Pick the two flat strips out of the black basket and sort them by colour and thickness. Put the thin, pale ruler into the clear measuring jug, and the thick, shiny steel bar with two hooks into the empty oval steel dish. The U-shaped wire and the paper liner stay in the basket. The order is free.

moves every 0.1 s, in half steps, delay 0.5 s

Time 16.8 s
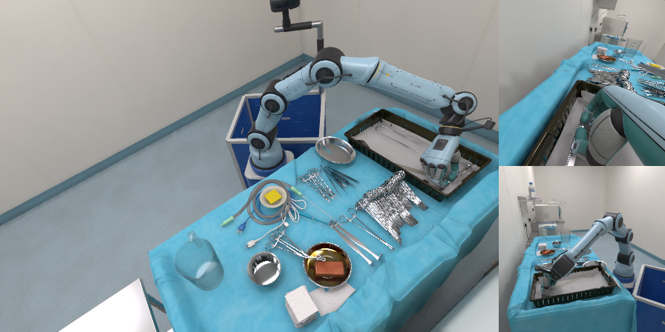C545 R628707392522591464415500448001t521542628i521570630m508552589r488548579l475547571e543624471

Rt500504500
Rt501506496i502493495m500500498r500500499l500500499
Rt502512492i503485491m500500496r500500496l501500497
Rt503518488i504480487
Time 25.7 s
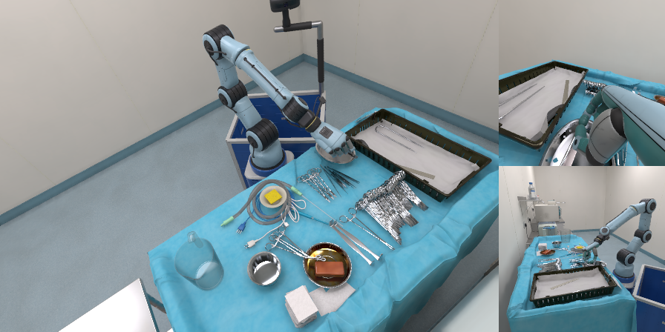C545 R554697439542590513552488416000t522546628i522563631m508554574r488552566l474550560e446605529

hold
Rt501507496i501495497
Rt500501500i500499500
Rt500499500i500501500
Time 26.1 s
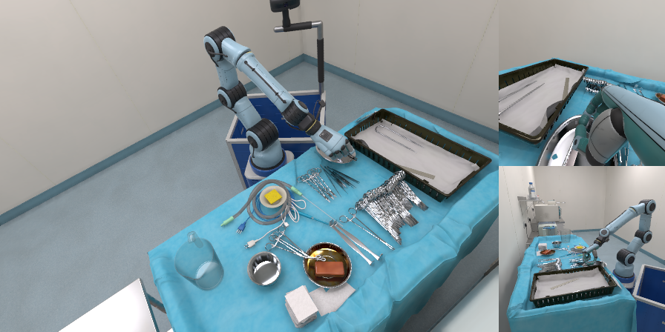C545 R554700439542590513552488416000t522546628i522563631m508554574r488552566l474550560e446606528

hold
Rt500498500i500502500
Rt499496500i499505500m500498504r500498504l501498504
Rt499493500i499507499m500499507l500498504
Rt499496500m500500507r500497508l501498507
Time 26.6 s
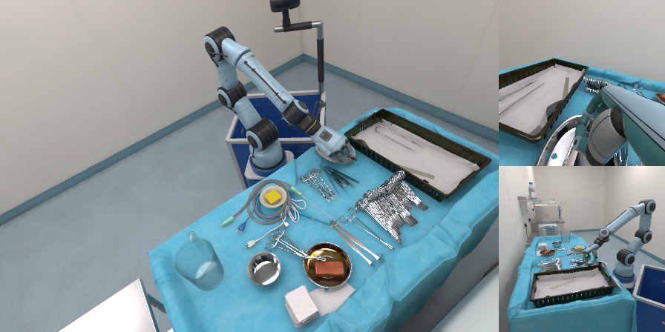C545 R554700439542590513552488416000t522546628i522563631m508554574r488552566l474550560e446607528

Rm499499509r500499505l500499504
Rt499501500r500500504l500500504
Rm500499504r500500502l501500502
Rm500501502r500500502l501500502
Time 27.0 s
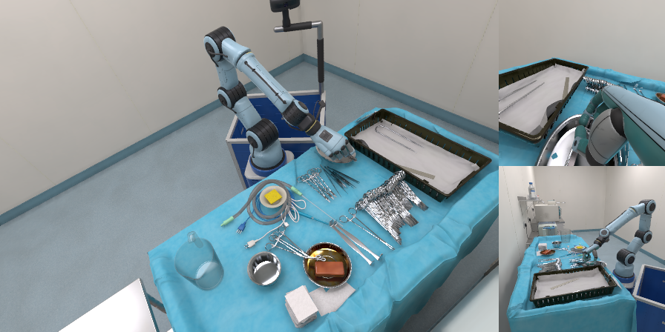C545 R554701439542590513552488415000t522544628i522566631m508553576r488551567l474549561e446607528

Rr500500502l501500502
Rr500500502
Rl500499501
Rr500499501
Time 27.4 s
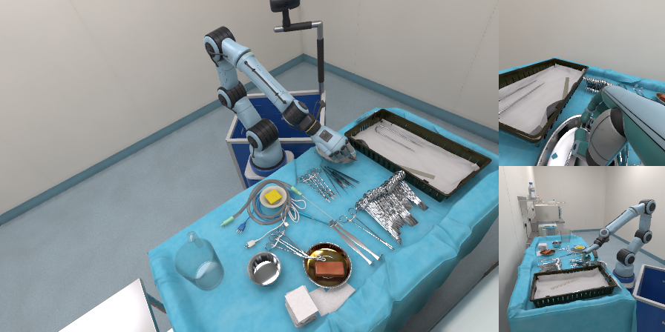C545 R554701439542590513552488415004t521540628i521572630m507551586r488549574l474547568e446607528

Rt500499500i500501500r500499501
R500488500t500495500i499504500l501500500
R500474500t500492500i499507499
R504450499500502500500t500494500
R510434495500506500500i500503500
R520434492501510503500
R528446486503514503500
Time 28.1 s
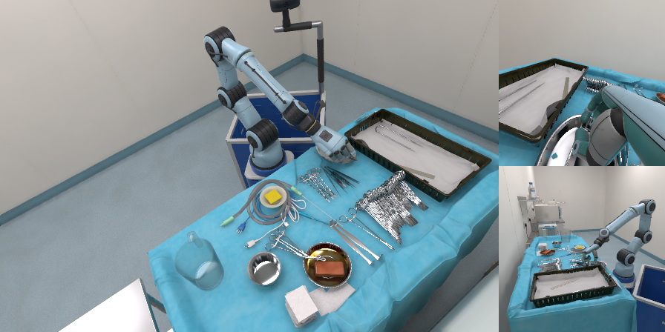C545 R554701439542590513552488415004t520540628i521572630m507552588r488548578l474546571e446607528

R533460483503518503500
R535466482502520501500
R537476482502520501500
R540484481502520501500
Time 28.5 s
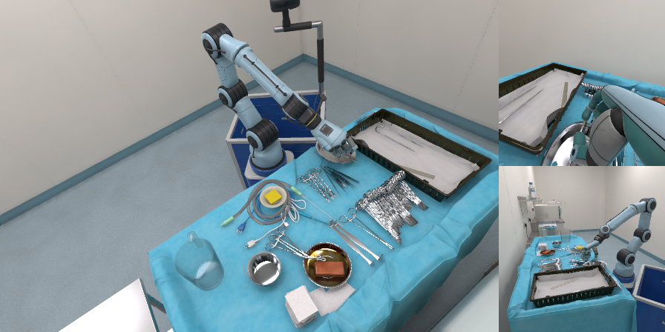C545 R555692438542590512550488414015t520533628i521579630m507552588r488548579l475546571e445603529

R540494481502520501500
R538496481502522501500
R545498477502526501500e528510459
R558498468504536501500e544512447
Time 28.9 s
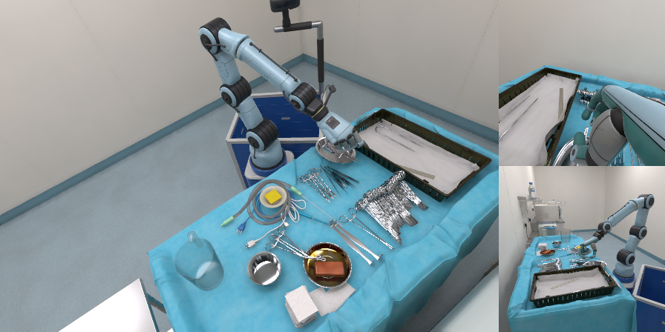C545 R560685435542590509541490410015t520533628i521579630m507552588r488548579l475546571e445597524

R573498462504542501500
R580500459503546503500
R583500457503548503500
R583500457503548503500
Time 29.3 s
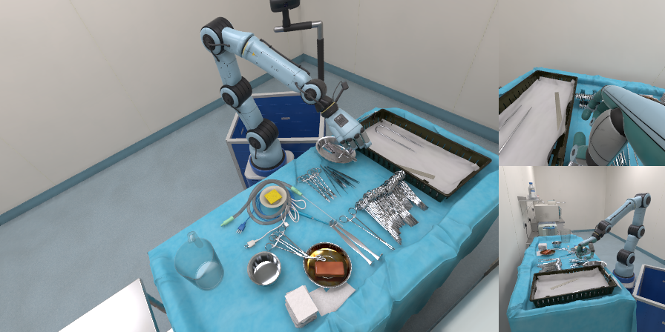C545 R566684433542591506532491406015t520533628i521579630m507552588r488548579l475546571e448595517

R582504459504548501500
R582508459504548501500
R580518460505546504500
R577530462505546504500
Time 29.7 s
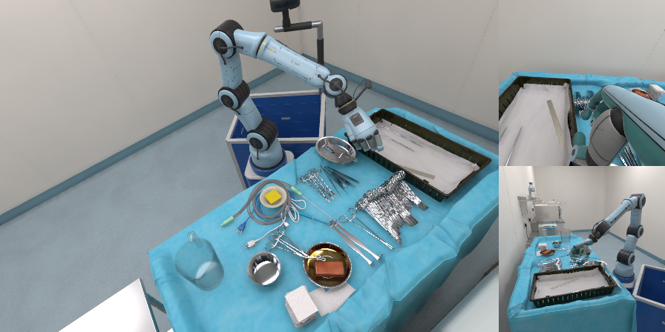C545 R579684425540591498507494400015t520533628i521579630m507552588r488548579l475546571e458596508

R572546464505546504500
R567562467503544503500
R562574471503542503500
R557578474504540501500
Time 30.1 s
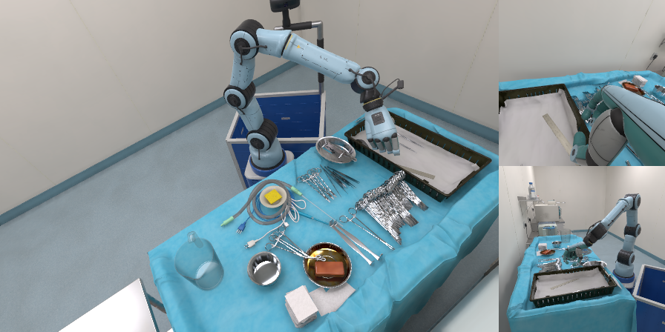C545 R593684418537592489478497402015t520533628i521579630m507552588r488548579l475546571e478596497

R543566478504532501500
R526540485
R510516495500508500500
hold
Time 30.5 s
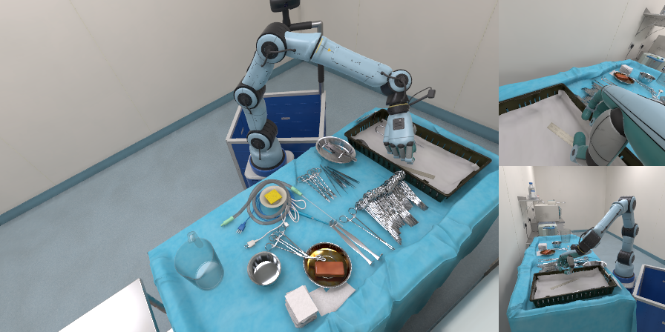C545 R605692411531593483453499412015t520533628i521579630m507552588r488548579l475546571e501600489

hold
hold
R509506492
R518514485
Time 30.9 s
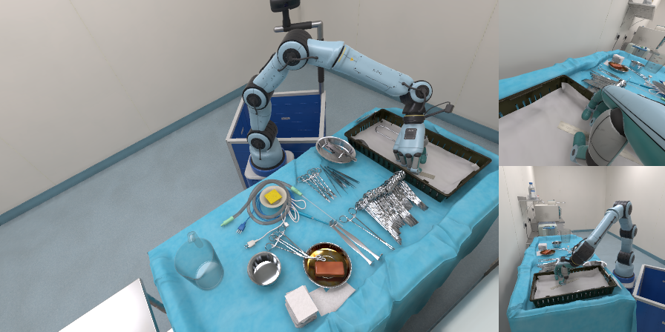C545 R611702408527594479439500421015t520533628i521579630m507552588r488548579l475546571e518608483

R524520478
R523522480
R520520483
R514516488
R509516492
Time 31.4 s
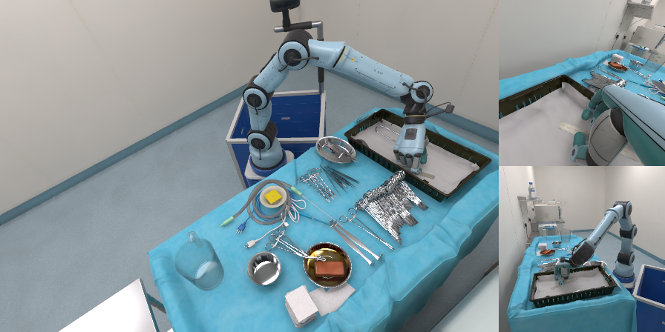C545 R612703408527594479438500421015t520533628i521579630m507552588r488548579l475546571e519608482

R506514496
R505514497
R503512499
hold
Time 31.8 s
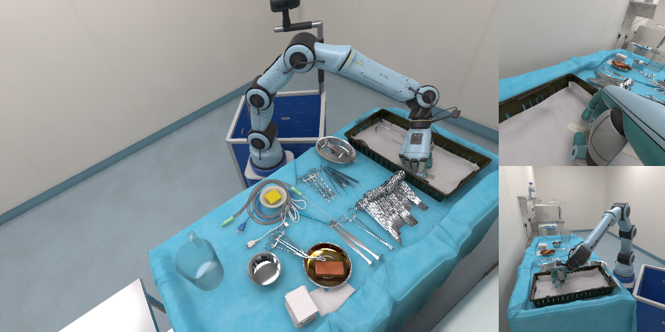C545 R616706404527594479438500421015t520533628i521579630m507552588r488548579l475546571e523611480

R500504500
hold
hold
Rt500504500i500496500
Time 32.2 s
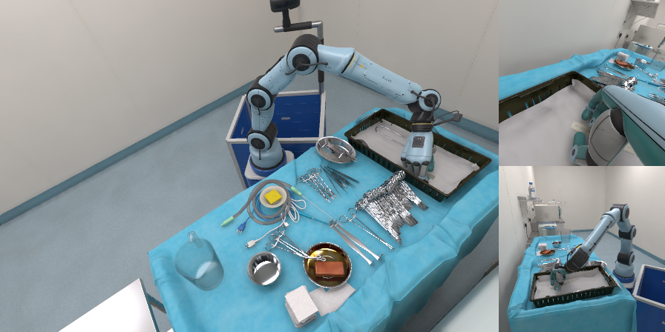C545 R617709403527594479438500421015t520533628i521579630m507552588r488548579l475546571e525612479

Rt500505500i500495500
Ri500495500
Ri501495500
Ri501495500
Rt500501500i501495500
Rt500502500i500495500
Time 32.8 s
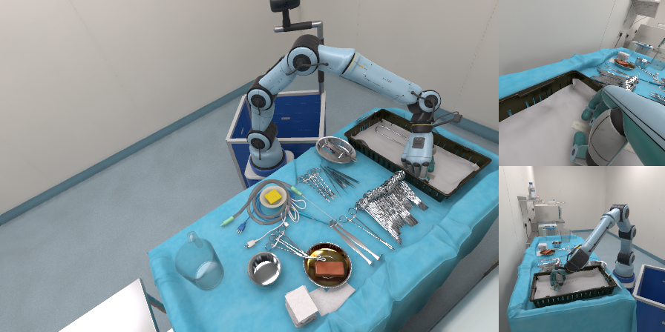C545 R617710403527594479438500421013t521534628i521578630m507552588r488548579l475546571e526612479

Rt500503500i500495500
Ri500495500
Rt500499500i500499500
Rt500502499i501496498m500500499r500500499l500500499
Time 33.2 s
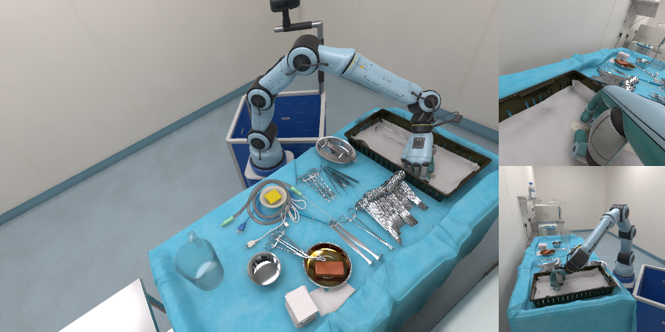C545 R617710403527594479438500421007t521538628i522573630m507552588r488548579l475546571e526612479

Rt500505498i501495497m500500496r500500496l500500497
Rl501500497
Rm500500496r500500496l501501497
Rm500500496r500500497l501501497
Rm500500496r500500497l501501497
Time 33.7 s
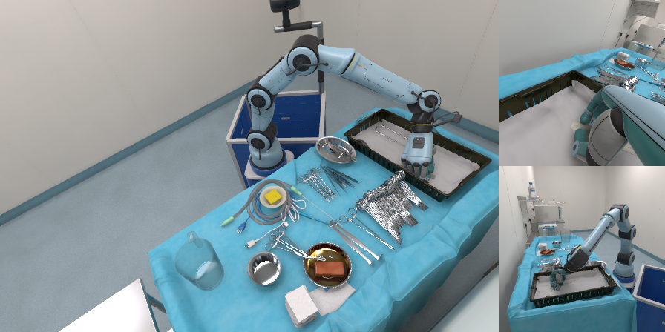C545 R617710403527594479438500421004t521539628i522570631m507552588r488548579l475546571e525612479

Rm500500496r500501497l500501497
hold
Rm500501497r500501498l500501498
R503498499
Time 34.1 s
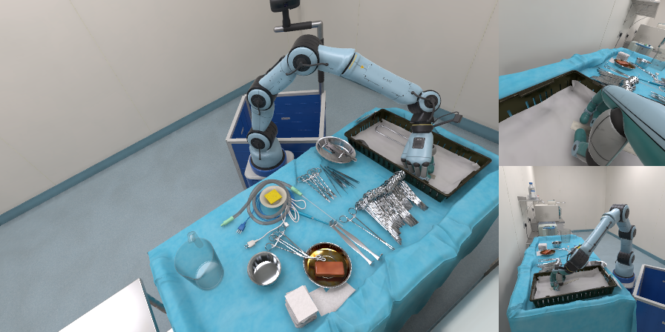C545 R617710403527594479438500421004t521539628i522569630m507552584r488548574l475547567e526612479

R506494496r500501498
R511488493498500499500
R513484492499500497500
R516484488
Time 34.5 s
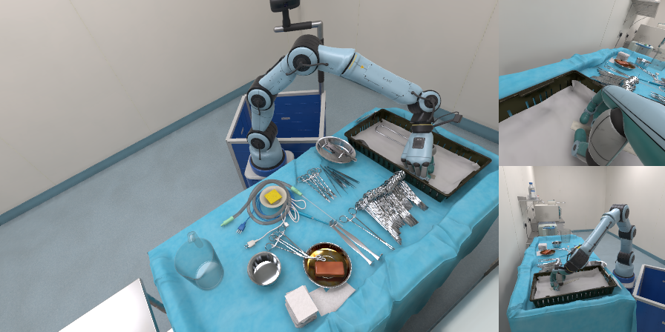C545 R617710403527594479438500421004t521539628i522569630m507552579r488548571l475548564e526612479

R520484483497500497500
R523482482497500497500
R523478482497500497500
R523474482496500494500
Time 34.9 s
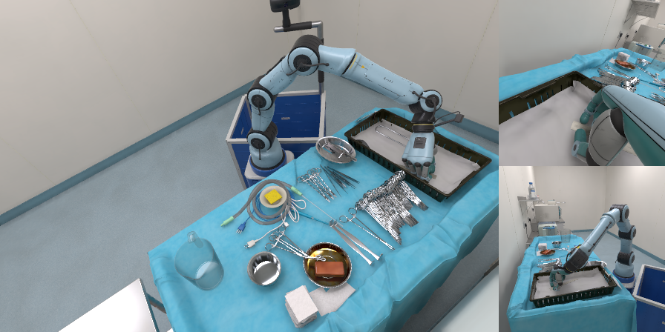C545 R618709403527594479438500421005t521539628i522569630m507553577r488549569l475549563e526613478

R523470482496500494500
R520468483494500492500
R519468485
R512476489496500494500
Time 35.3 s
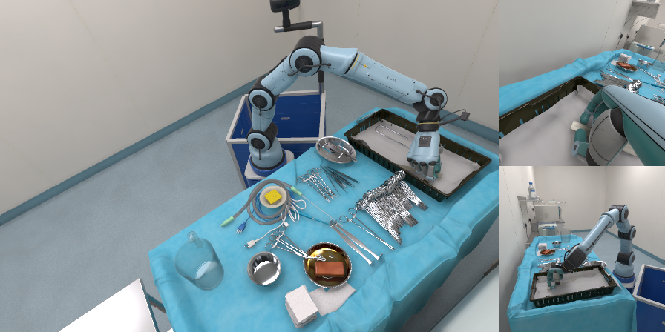C545 R621706400528593478438500421005t521539628i522569630m507553577r489549569l475549562e528613477

hold
hold
hold
R496480505497500495500
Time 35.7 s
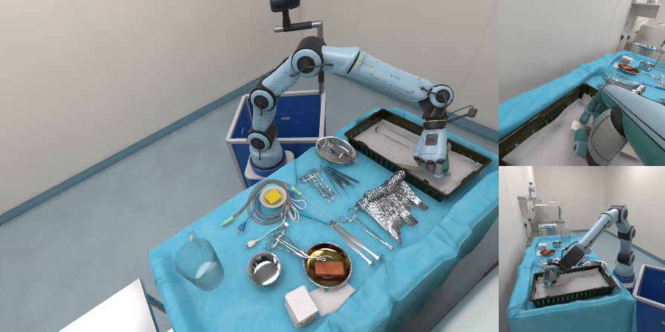C545 R625701397531592475438500421005t521539628i522569630m507553577r489549569l475549562e529614477

R490460512492500491500
R484440518490500486500
R480436523486500485500
R474432527485500481500
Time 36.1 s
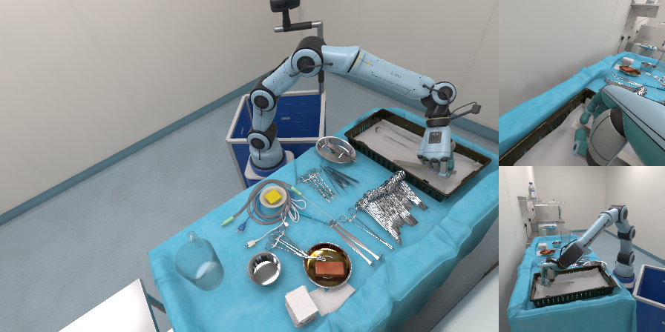C545 R627698395533591474438500421004t521539628i522569630m507553577r489549569l475549562e529614476

R468432536482500477500
R460432540482500477500
R456436547482500477500
R453438550484500478500
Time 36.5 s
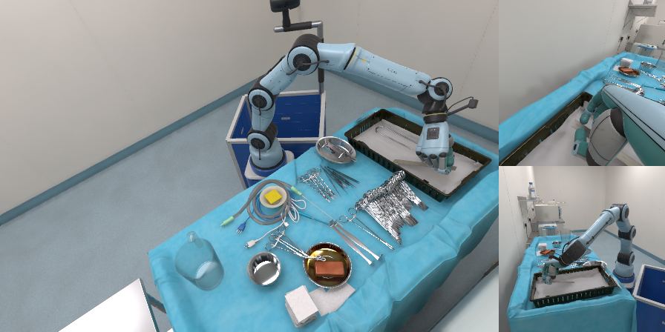C545 R626693397537588471438500421004t521540628i522569630m507553577r489549569l475549562e525611479

R450442551485500481500
R456438547488498484500
R462432540489496488500
R472422529494494492500
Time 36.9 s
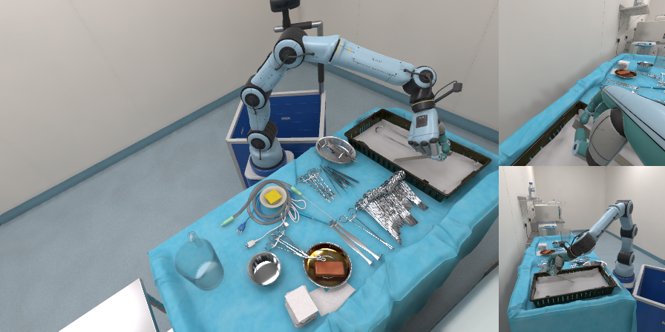C545 R621681402547580463438500421003t521540628i522568630m507553577r489549569l475549562e513605485

R478416522496492494500
R482412517497492495500
R482416515497492497500
R488440511
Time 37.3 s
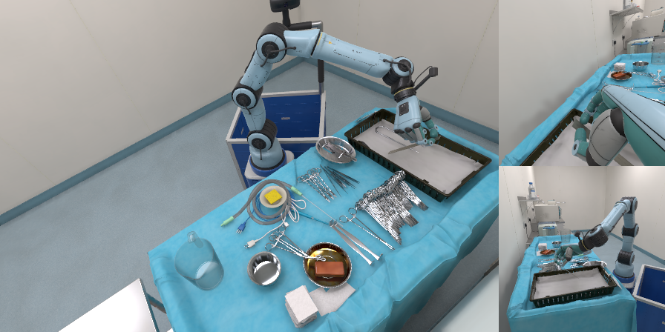C545 R614672409556570456438500421003t521540628i522568630m507553577r489549569l475549562e498601492

R494470504
hold
hold
R500498500
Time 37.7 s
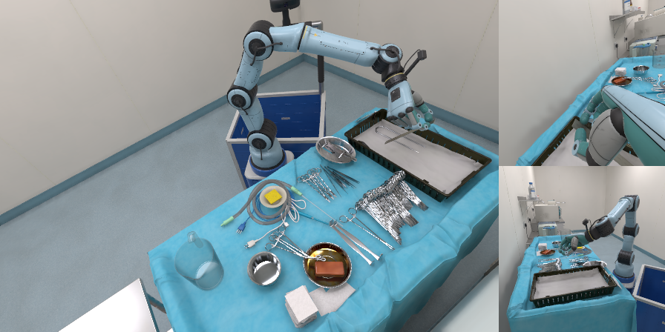C545 R609656414562565456442500419003t521540628i522568630m507553577r489549569l475549562e488598496

hold
hold
R472476483r499501500
R443452463499500497500m500499502r499501501l500500501
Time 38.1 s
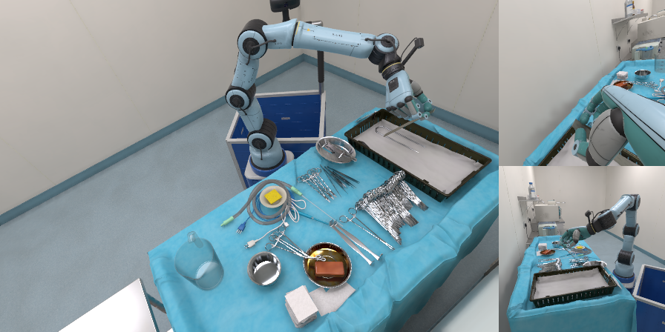C545 R608649416563564457444500417003t521540628i522568630m507553577r489549569l475549562e484597497

R418430447499502497500m500499503r500500502l500499502
R414428441499502497500m500499503r500499503
R408434439499504497500m500500503l501499502
R405442436
R398454432497504497500
R395464428497504497500
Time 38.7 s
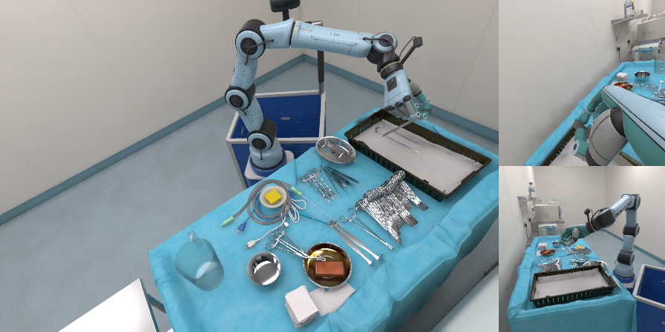C545 R604646413563564457444500417003t521540628i522568630m507553577r488550569l474549563e480597497

R389478427496506499500
R387484426497506497500
R386488424497506497500
R386490424497506497500
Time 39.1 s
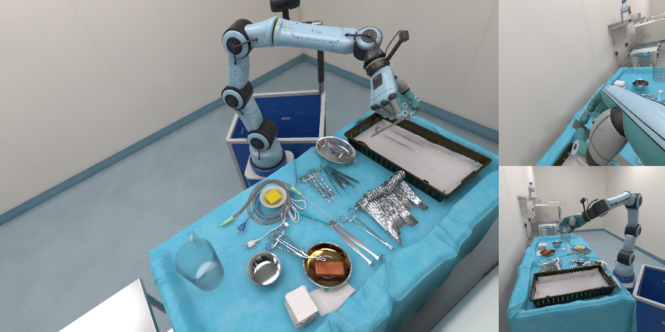C545 R589634402564563456443500418002t521540628i522568630m507552581r488549572l475548565e470595501

R386488424496506499500
R386490424496506499500t500505498i501494498
R386490424497506497500t500506497m500500499r500501499l500501499
R385490425495506496500i501493497m500500498
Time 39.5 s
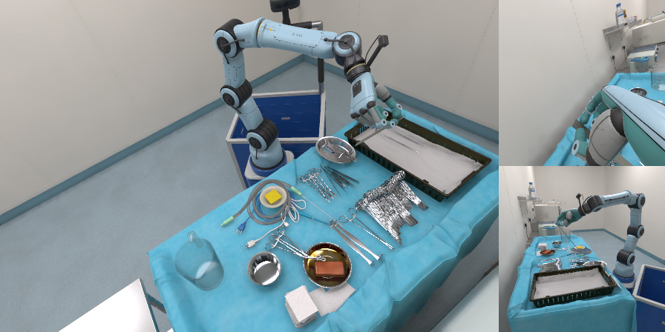C545 R571629390564561453441500419003t521540628i522568630m507552581r488549572l475548565e462596507

R385492427t501507497i501492496r500501498l500501498
R385494427497506497500t501505499i501495498m500501498
R384494429497506497500t501505499i501496499m500501498r500501498l500500498
R383496431497506497500t499499503i499501503m500500510r500498509l501498508
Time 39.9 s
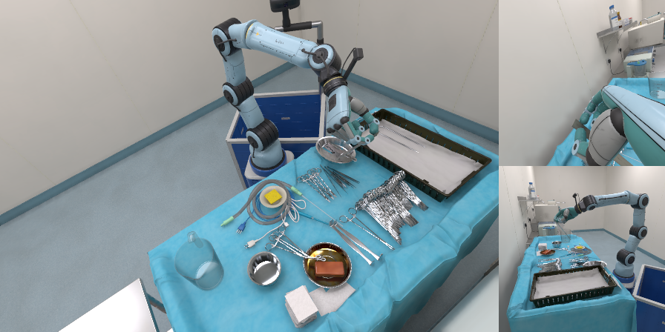C545 R551627376564559451439500421002t521540628i522568630m507552581r488549572l475548565e460596513

R380496434495506496500t499502502i499500502r500498509l501498508
R401498447t500503501
R439500468t500501500i500499500
Rt501502499i501497499m500500498r500500499l500500499
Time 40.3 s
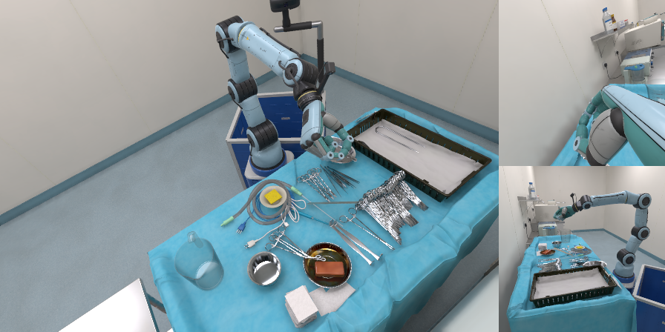C545 R534626365564557449438500422000t521546626i523561627m508552579r488550570l474549564e463595515

Rm500500496r500500496l500500497
Rt500502499
Rm500500496r500500497l501500497
R500510506503500505500
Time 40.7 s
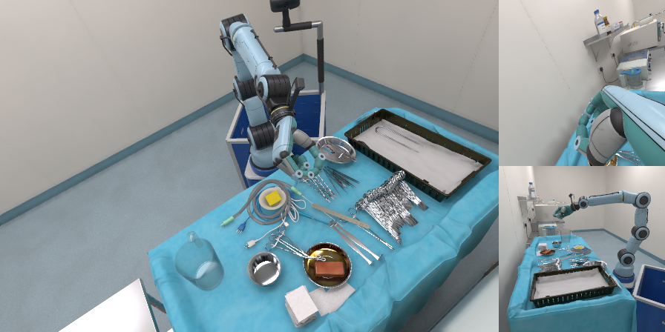C545 R512625352564554446436500423000t521547628i522562630m508552588r488548578l475547571e467594514

R503536522512498514500t500496500i499505500m500500501r500500501l501500500
R505562537521498526500t500489502i498513500m500500504r500500502l500500502
R508578547526496531500t500486501i498516500m500500503r500500502l500500503
R508584549526496536500i498512500m500500503r500500503
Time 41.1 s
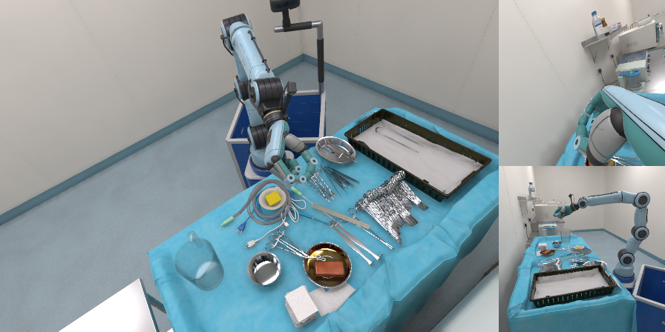C545 R509625350564554445435499424000t521547628i523561630m508552585r488548575l475547568e468594513

R509586549528496536500l500500502
R509586549528496536500t500499499
R509586551528496536500
R509586551528496536500
